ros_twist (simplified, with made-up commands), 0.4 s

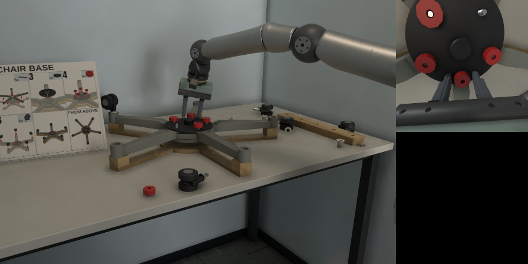R 819 -71 86, 23 -5 -97, 83 52 17, 39. Camera 75 974 427, 54 -79 -30, -82 -57 1

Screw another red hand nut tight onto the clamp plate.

twist: {linear: {x: -0.002, y: -0.001, z: 0.000}, angular: {x: -0.49, y: 0.11, z: 2.04}}
gripper: {position: 0.039}
